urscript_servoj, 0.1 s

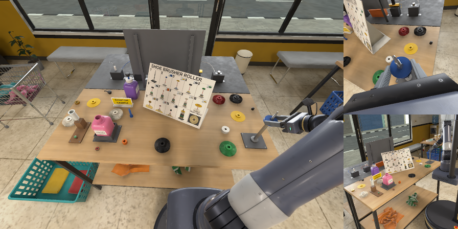R joints 57 39 86 54 67 63, 454 -304 201, 63 39 -67, 53 -85 0, 54. Torso joints 511. Base. Head 2 50. Camera 18 155 733, 65 3 -76, 4 -100 0
servoj([0.9968, 0.6869, 1.4927, 0.9418, 1.1682, 1.0988])
rq_move(129)
set_torso([0.511])
set_base([0.000, 0.000, 0.0000])
set_head([0.0408, 0.8654])

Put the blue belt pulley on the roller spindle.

servoj([0.9952, 0.7818, 1.5196, 0.9828, 1.0947, 0.9951])
rq_move(151)
set_base([0.000, 0.000, 0.0002])
